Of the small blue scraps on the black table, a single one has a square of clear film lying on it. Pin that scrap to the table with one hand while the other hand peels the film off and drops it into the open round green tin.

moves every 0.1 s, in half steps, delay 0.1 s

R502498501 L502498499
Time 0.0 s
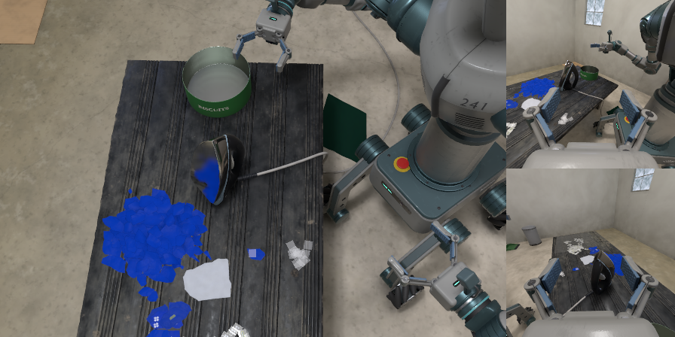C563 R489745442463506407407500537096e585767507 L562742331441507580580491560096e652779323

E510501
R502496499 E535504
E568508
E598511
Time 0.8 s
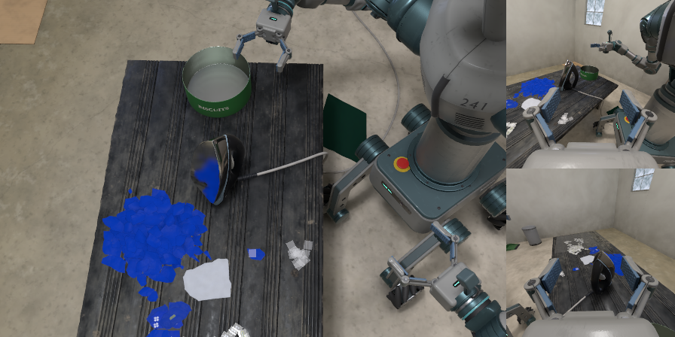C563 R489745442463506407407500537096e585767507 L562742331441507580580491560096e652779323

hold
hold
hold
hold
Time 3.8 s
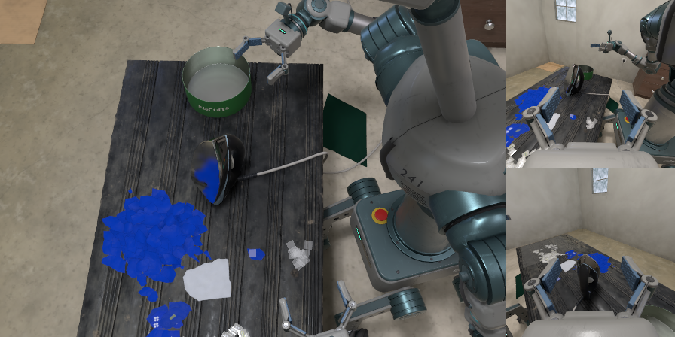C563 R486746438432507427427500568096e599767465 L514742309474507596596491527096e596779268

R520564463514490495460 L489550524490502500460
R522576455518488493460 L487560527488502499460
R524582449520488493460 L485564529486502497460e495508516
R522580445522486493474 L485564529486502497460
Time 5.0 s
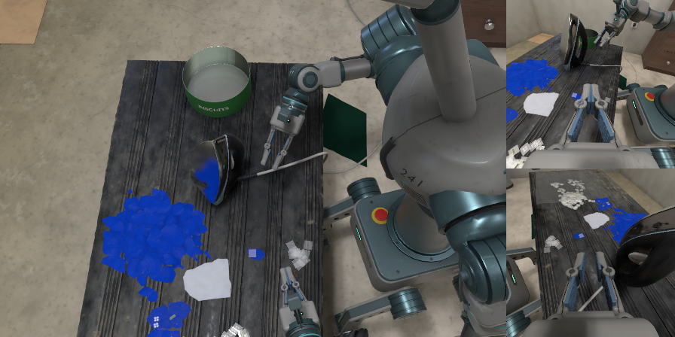C563 R496793399463553424408489537017e595770463 L504784327480533592597495523000e593783276

R495540424529482489500 L485564529488502499500e485510523
R489538425529482489500 L485564529488500499500
R483534427527480489500 L485564529488500497500
R479534429527480489500 L485564527488502497500
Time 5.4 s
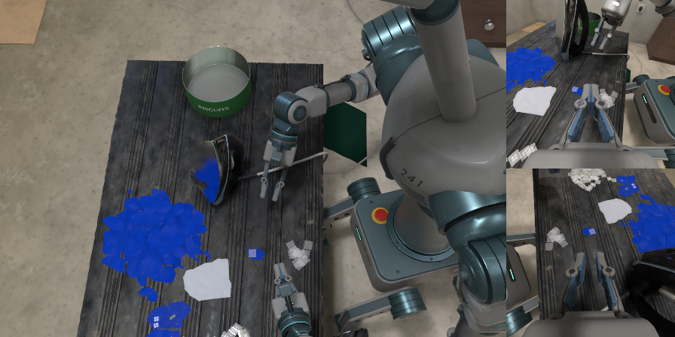C563 R494804381480573434402491520017e573782455 L501800335482542589597496522000e590785281

R473534433529482489500 L485564529488502499500
R469534439526482491500 L485562529488500499500
R468532451522484491500 L487552525490500500500
R472528461518486493500 L491542520494500500500
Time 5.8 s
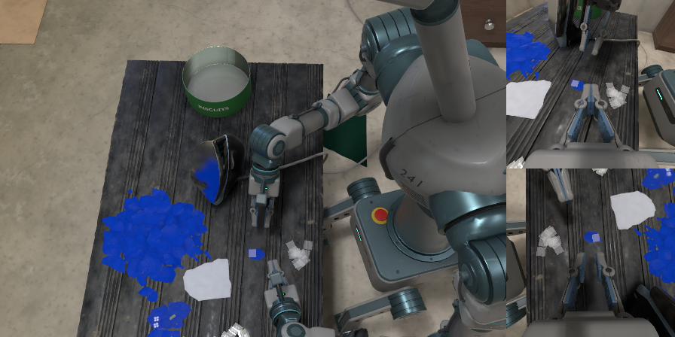C563 R488811369492584446400495507017e557787446 L498813340483548586598496521000e587786285

R477520473514490495500 L493530514496500500500
R485514483510494496500 L496520510496500500500
R492506494 L498508506
hold
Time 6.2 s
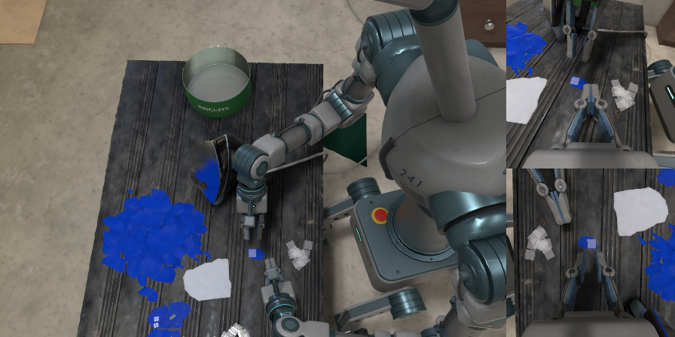C563 R484816364499589455400499501017e545787438 L496819343484551585598497520000e584787287

hold
hold
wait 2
R502494500 L502496500
L502494500
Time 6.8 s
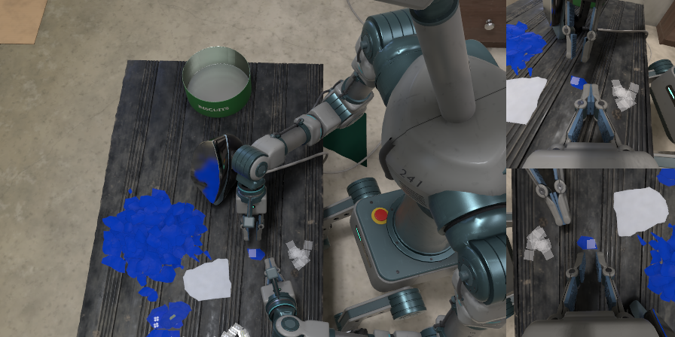C563 R484816364498589455400499501017e545787438 L496819343484551584598497521000e584787287

hold
hold
hold
R498506490 L497508514
R497514480 L493520528
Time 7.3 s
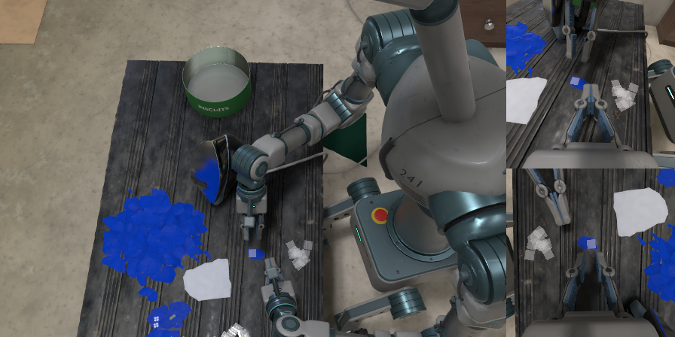C563 R484815364498589455400499501017e545787438 L496819343484551584598497521000e584787287

R495516476 L490526534498502500500
R495516476 L491524532
R497518476 L493522526
R499518480 L495518520
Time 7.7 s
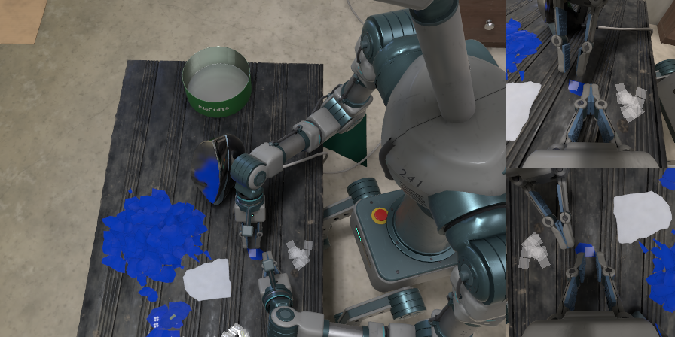C563 R482819359499589455400499501017e544788434 L495824350485552584598497519000e581788292

R501516486 L498516510
R502512492 L500514504
R502510496 L502508500
R502510500
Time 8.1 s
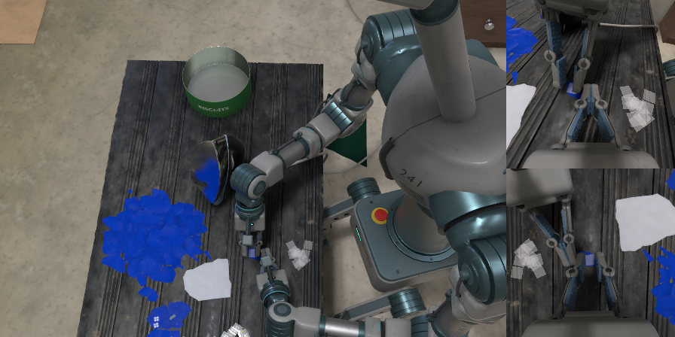C563 R482823355498589455400499501017e544788431 L494828352485551584598497519000e580788294

R502510500 L502508500
R500508500
hold
hold
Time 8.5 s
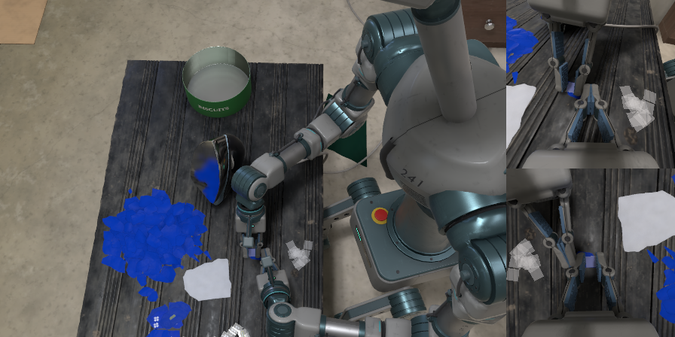C563 R482826355498589454400499501017e544788431 L494828352484551585598498519000e580788294

R502500500
hold
hold
R502502500
hold
R502504500
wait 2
R502500500
R502496500
R500492500
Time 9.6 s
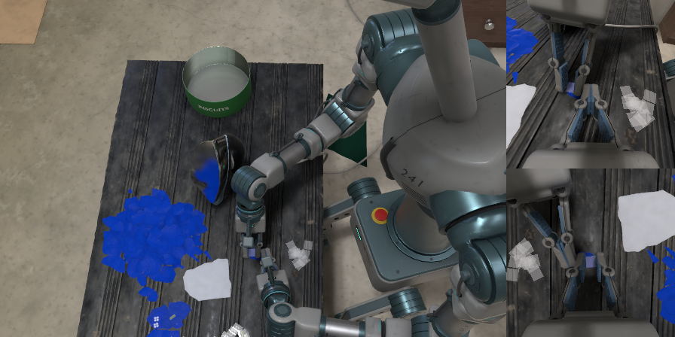C563 R482826355499589455400499501017e544788431 L494828352484551585598498519000e580788294

R498490502
hold
R496494504
hold
